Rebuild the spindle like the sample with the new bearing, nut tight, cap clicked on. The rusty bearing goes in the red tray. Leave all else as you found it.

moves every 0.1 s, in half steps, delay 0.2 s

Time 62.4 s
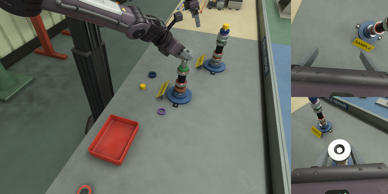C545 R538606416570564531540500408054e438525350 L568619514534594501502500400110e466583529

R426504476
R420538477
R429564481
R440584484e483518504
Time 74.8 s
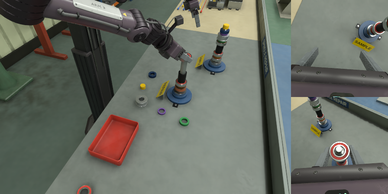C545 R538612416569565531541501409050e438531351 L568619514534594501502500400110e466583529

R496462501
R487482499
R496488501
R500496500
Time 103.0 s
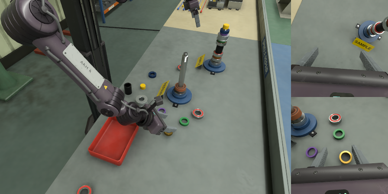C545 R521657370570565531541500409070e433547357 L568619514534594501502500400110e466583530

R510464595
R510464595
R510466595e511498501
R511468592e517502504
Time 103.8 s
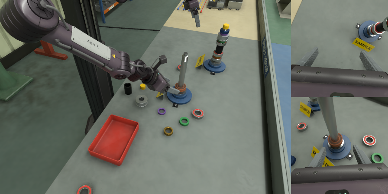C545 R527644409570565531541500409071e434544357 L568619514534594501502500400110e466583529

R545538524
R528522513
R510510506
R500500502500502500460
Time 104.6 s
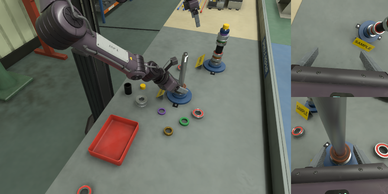C545 R539652416570564531541500409064e446554364 L568619514534594501502500400110e466583529

R499498502500500500490
R499498502500500500490
R499498502500500500490
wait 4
R499490502
R499480504
R501470504
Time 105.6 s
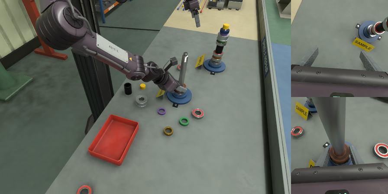C545 R539652416570564531540500408050e445554365 L568619514534594501502500400110e466583529

R501462504
R501460504
R501462504
R499456502
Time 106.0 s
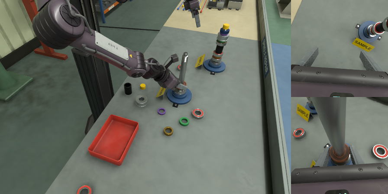C545 R539648416570565530540500408050e445552363 L568619514534594501502500400110e466583529

R499458502
R499464502
R499466502
R499466502
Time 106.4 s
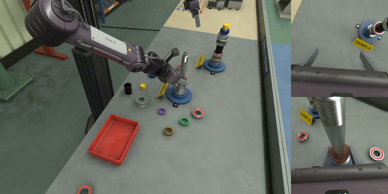C545 R539642416570565530540500408050e443549360 L568619514534594501502500400110e466583529

R499466502
R499466502
R499466502
R499466502
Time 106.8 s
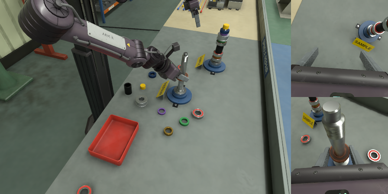C545 R539636416570565531540500408050e441546358 L568619514534594501502500400110e466583529

R499466502
R499466502
R499466502
R499466502
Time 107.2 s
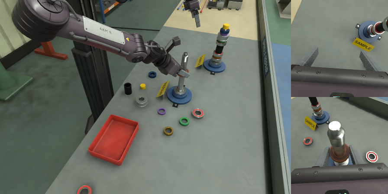C545 R539630416570565531540500408050e440543357 L568619514534594501502500400110e466583529

R499466502
R499468502
R499468502e502482493
R499466502e503484495
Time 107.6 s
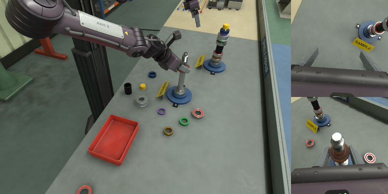C545 R539624416570565531540500408050e438540355 L568619514534594501502500400110e466583529

R499466502
R499466502
R499466502
R499466502
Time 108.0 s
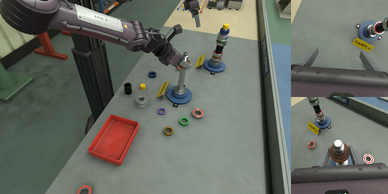C545 R539619416570565531540500408050e438537354 L568619514534594501502500400110e466583529

R499466502
R499466502
R497472503
R499468502
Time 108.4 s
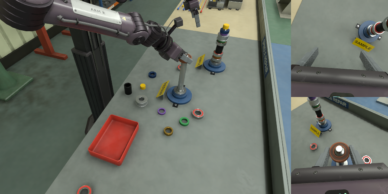C545 R539613416570564531540500408050e436534352 L568619514534594501502500400110e466583529

R499464502
R497464503
R497466503
R492478500
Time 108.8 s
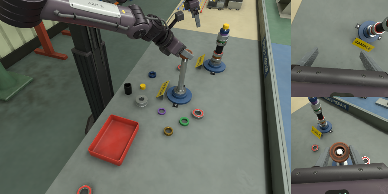C545 R539607416570564531540500408050e435532352 L568619514534594501502500400110e466583529

R498480499
R498490499
hold
hold
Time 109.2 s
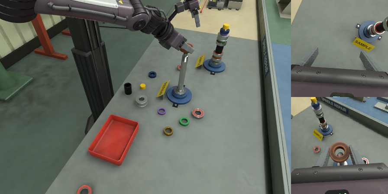C545 R539601417570564531540500408050e434530351 L568619514534594501502500400110e466583529

hold
hold
hold
R480496485500504500500
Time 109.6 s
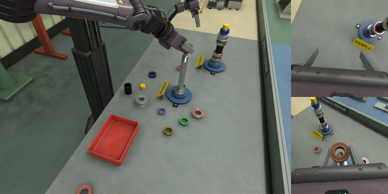C545 R539601416570564531540500408050e434530351 L568619514534594501502500400110e466583529

R459496467500508500500
R434500451500512500500
R421508440500516500500
R417518434500518500500
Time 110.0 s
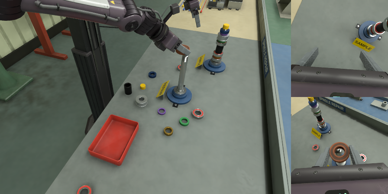C545 R533601411571564528536500407050e428528350 L568619514534594501502500400110e466583529

R422528435500518500500
R428540438500522500500
R430550437500524500500
R431554439500524500500
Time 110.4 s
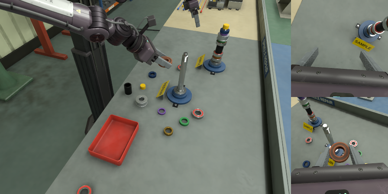C545 R517605398574564519525500403050e408522351 L567619514534594501502500400110e466583529

R431556439500522498500
R429558440500520500500
R429558442500520500500
R431558439498520500500
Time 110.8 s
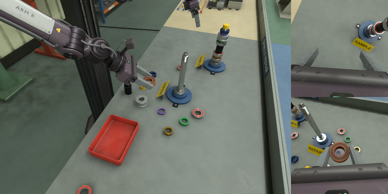C545 R500619382577564505506500400050e400520354 L568619514534594501502500400110e466583529

R431558441498520500500
R431556441500520500500
R429556442500520500500e514522498
R431556441500520500500
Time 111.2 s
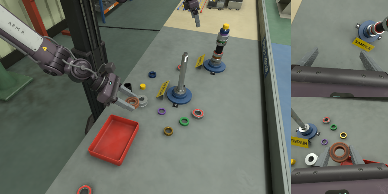C545 R486631370576564494492500400050e398522355 L568619514534594501502500400110e466583529

R436552442498520500500
R446542458500516500500
R462528473500512500500
R481514488
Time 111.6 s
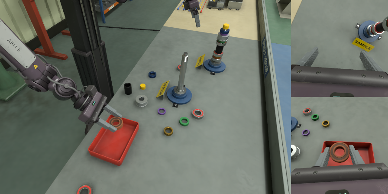C545 R469645355574564482476500403050e401527355 L568619514534594501502500400110e466583529

hold
hold
R500496502
hold
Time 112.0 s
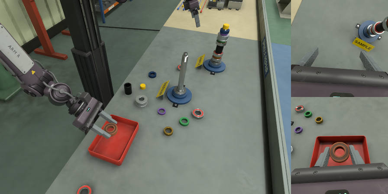C545 R466648353574564479472500404050e402530355 L568619514534594501502500400110e466583529

R499508502
R499528502
R500546502
R500560502
R499554502
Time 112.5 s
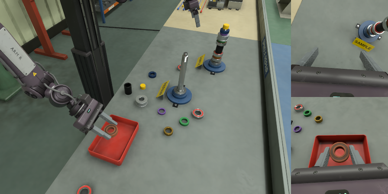C545 R466651352574564479472500404050e404533356 L568619514534594501502500400110e466583529

R499536504
R499518502498500500516
hold
R499498502
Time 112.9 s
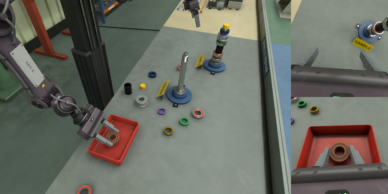C545 R466662352574564479473501404050e408544359 L568619514534594501502500400110e466583529

hold
hold
hold
hold
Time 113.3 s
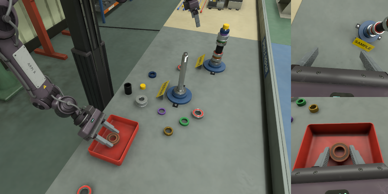C545 R466663353574564479473500404058e409545359 L568619514534594501502500400110e466583529

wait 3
R498476500500502500505
R497450497
R492430485500502500500
R484422471500502500500
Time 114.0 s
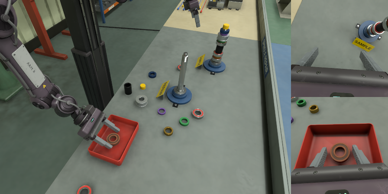C545 R466661352573564479472500404066e408543358 L568619514534594501502500400110e466583529

R474438447500504500500
R465466426500504498500
R459496413500504498500
R458516409500504500500
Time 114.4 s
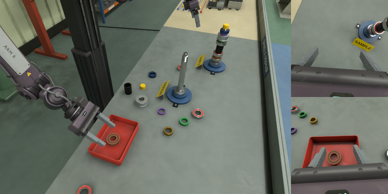C545 R462646345573565477470500405071e400528355 L568619514534594501502500400110e466583529

R459524411500504500500e521530501
R457524412500504500500e526542504
R459522413500504500500
R458522418500504500500
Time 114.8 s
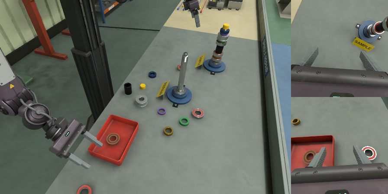C545 R453649325572564475467500406071e401530356 L568619514534594501502500400110e466583529

R467516434
R477510456498502500500
R488504478
R497500495498502500500
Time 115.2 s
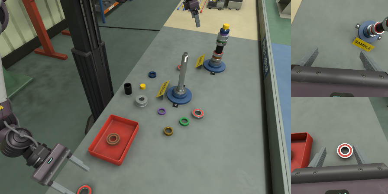C545 R445654307572564474465501406071e405543360 L568619514534594501502500400110e466583529

hold
hold
R512504499
R524512498
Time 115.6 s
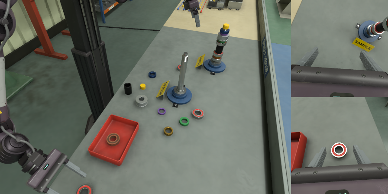C545 R444655304572564473464500407071e405547361 L568619514534594501502500400110e466583529

R525524500
R516532500
R509530504
R499518504500500500460
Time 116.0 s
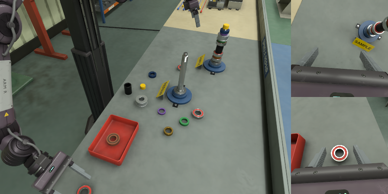C545 R448658303572564473464500407071e408551363 L568619514534594501502500400110e466583529

R495508503500500500460e504528524
R495504503498502500460
R498500500498502500460
R500498502500500500460
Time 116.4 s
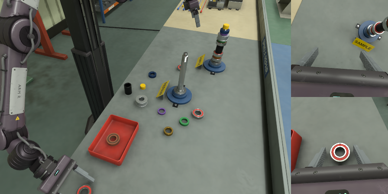C545 R449663303572564473465501406071e410562372 L568619514534594501502500400110e466583529

R501498504500500500490
R501498504500500500490
R501498504500500500490
hold
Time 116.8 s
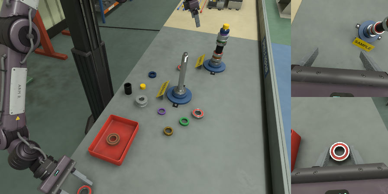C545 R448663303571564472464500407050e410562371 L568619514534594501502500400110e466583529

hold
hold
hold
R503476505500496500500
R503456512500492500500e482418438
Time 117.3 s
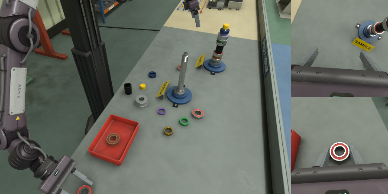C545 R448663303571564472464500407050e410562371 L568619514534594501502500400110e466583529

R513448526500490500500
R538452550500488500500
R553452563500486500500
R562450573500484500500
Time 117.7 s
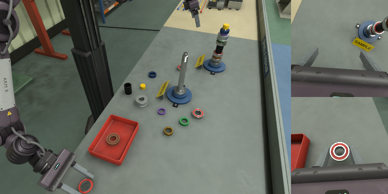C545 R452656308573564477469500405050e407547361 L568619514534594501502500400110e466583529

R565452578500484500500
R567454578501484498500
R566454574501486498500
R564452574500486500500
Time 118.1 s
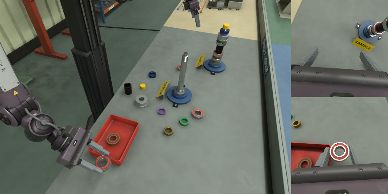C545 R465646323575565484480499402050e404530354 L568619514534594501502500400110e466583529

R564450574500484500500
R562452575500484500500
R561452575500486500500
R559450578502486500500
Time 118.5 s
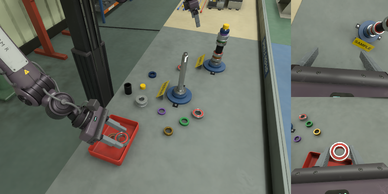C545 R480636339576565493491500400050e400521354 L568619514534594501502500400110e466583529

R559450576501486498500
R557450576500484498500
R555450577500484500500
R555448579500486500500
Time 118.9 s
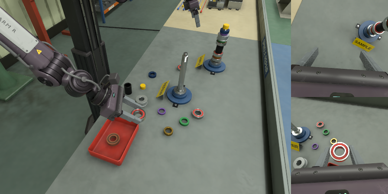C545 R493625355577564502502500400050e398518355 L568619514534594501502500400110e466583529

R555448579500486500500
R553448579500484500500
R553448579500484500500
R553450579500484500500
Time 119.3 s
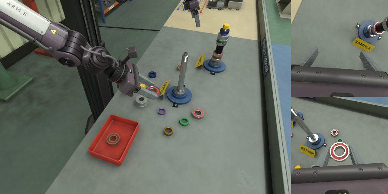C545 R506614372576564510514500401050e399517354 L568619514534594501502500400110e466583529

R556454581500482498500e548510486
R559460584501482498500
R561468584500484500500
R559480584500486500500
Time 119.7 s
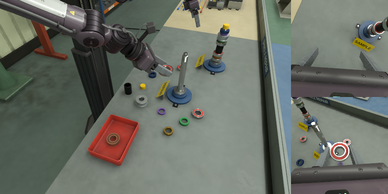C545 R518604390574564520527500404050e405519352 L568619514534594501502500400110e466583529

R561488584500488500500
R558494582500488500500
R545498565500490500500e577518503
R532500544500494500500e557512506
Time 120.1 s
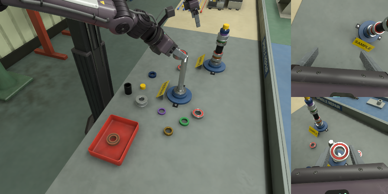C545 R532601408571564528537500407050e422524349 L568619514534594501502500400110e466583529

R514500523e530504503
R500500508
hold
hold
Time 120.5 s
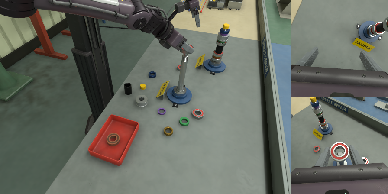C545 R538601416570565531540500408050e435527350 L568619514534594501502500400110e466583529

hold
hold
hold
R498500500
hold
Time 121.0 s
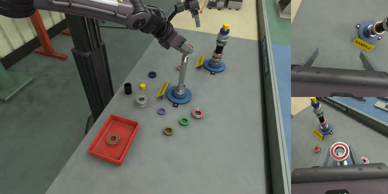C545 R538601416570565531540500408050e435527350 L568619514534594501502500400110e466583529

R498498500
hold
hold
R499512502
R499526502
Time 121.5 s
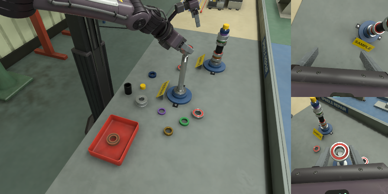C545 R538601416570565531540500408050e435527350 L568619514534594501502500400110e466583529

R498532500
R498528499
R496526499
R493528498
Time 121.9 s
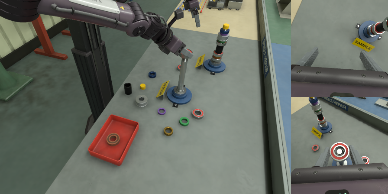C545 R538607416570565531540500408050e436529351 L568619514534594501502500400110e466583529

R495536497
R495544497
R495548497
R495550497
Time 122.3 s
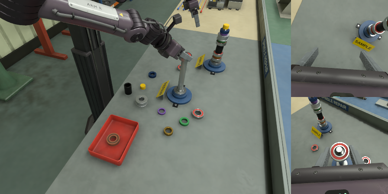C545 R538611416571563531540500409050e436531351 L567619515534594501502500400110e466583529

R495550497
R495550497
R495552497
R495552497
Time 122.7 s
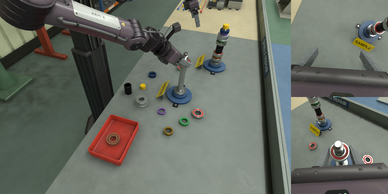C545 R538618416571563532541500409050e438535353 L568619514534594501502500400110e466583529

R495552497
R495554497
R495554497
R495552497
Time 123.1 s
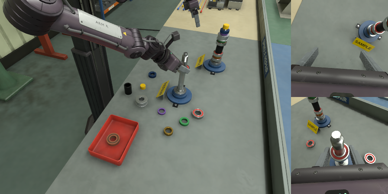C545 R538626416571563532540500409050e439539355 L568619514534594501502500400110e466583529

R495552497
R495552497
R495552497
R495552497
